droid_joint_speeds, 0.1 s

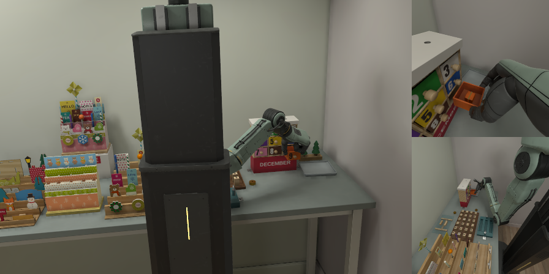R joints 56 5 116 3 -76 37, 426 -429 123, 45 5 -89, 11 -99 0, 32, tips 19 20 149, 19 91 150, 8 53 76, -13 51 67. Torso joints 665. Base. Camera -1219 -98 781, 94 3 -33, 1 -100 -5

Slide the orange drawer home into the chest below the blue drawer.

[-0.11, 0.05, -0.07, -0.08, 0.02, 0.09, 0.85, 0.000, 0.000, 0.000, 0.000, 0.000, 0.000, 0.000, 0.000, 0.000, 0.000, 0.000, 0.000, 0.000, 0.000, 0.000, 0.00]
